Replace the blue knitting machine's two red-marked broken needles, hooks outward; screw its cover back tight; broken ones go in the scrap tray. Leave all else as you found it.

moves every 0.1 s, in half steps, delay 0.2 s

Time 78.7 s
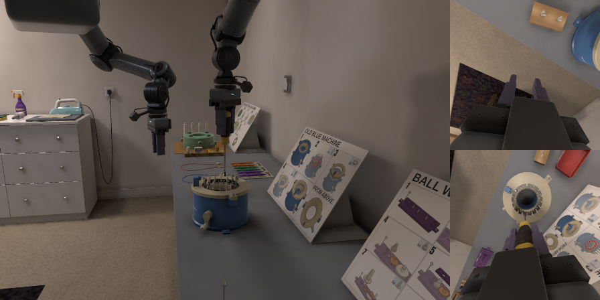C513 R503544498500600500574500567030e520446433 L442571546501600500548499413035e385484589

R504498474499596501500e504508474
R502500474499596501500e505498477
R502498474500594500500e505494477
R503498476500584500500e503504476
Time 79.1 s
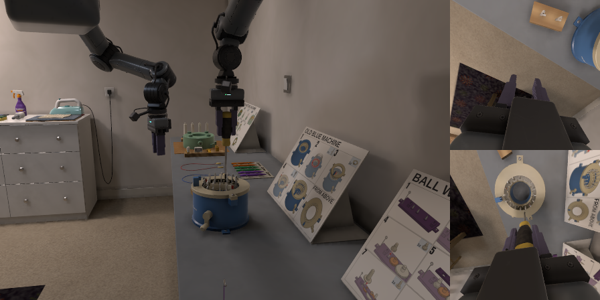C513 R503543492499600500600501499030e522446427 L442571546501600500548499413035e385484589

R502500477500572500500e502510477
R502498486500554500500
R499498489500536500500
R500500494500518500500
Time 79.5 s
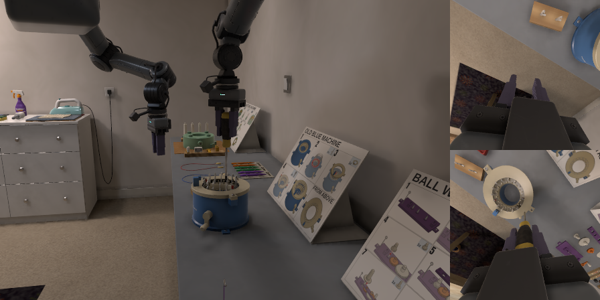C513 R504543487500600500584500446030e522447422 L442571546501600500548499413035e385484589

hold
hold
hold
R506502497500508500500
R508506494500516500500
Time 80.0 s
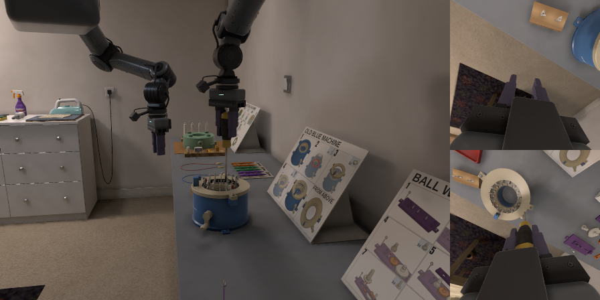C513 R504543486500600500580500440030e522447421 L442571546501600500548499413035e385484589

R511512491500524500500
R514514491500528500500
R515514489500530500500
R518514489500530500500
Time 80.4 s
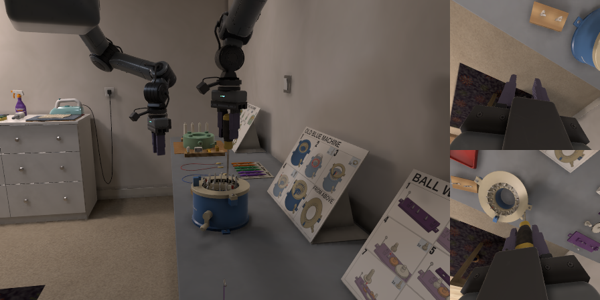C513 R506545485500600500570500429030e522449419 L442571546501600500548499413035e385484589

R514512491500524500500
R508512494500518500500
R506516497
R503518500500504500500
